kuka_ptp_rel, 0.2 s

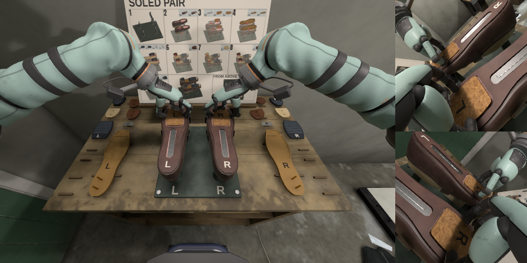R joints 95 59 -54 100 136 -85 1, 521 -69 141, -5 1 -100, 7 100 1, 28, tips 13 12 91, 13 68 92, 5 38 54. L joints 98 61 -58 100 136 -81 -2, 523 69 141, -4 -1 -100, -6 100 0, 28, tips 13 -12 91, 13 -68 91, 5 -38 54. Torso joints 120. Base. Head 0 33. Camera 240 0 415, 64 0 -77, 0 -100 0

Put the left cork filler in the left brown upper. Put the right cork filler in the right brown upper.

R: GRIP(13.0)
R: SET_thumb({thumb_x 0.0, thumb_y -2.5, thumb_z 0.2})
R: SET_index({index_x -0.6, index_y 2.5, index_z 0.8})
L: GRIP(12.9)
L: SET_thumb({thumb_x -0.6, thumb_y 2.2, thumb_z 0.4})
L: SET_index({index_x -0.2, index_y -2.5, index_z 0.7})
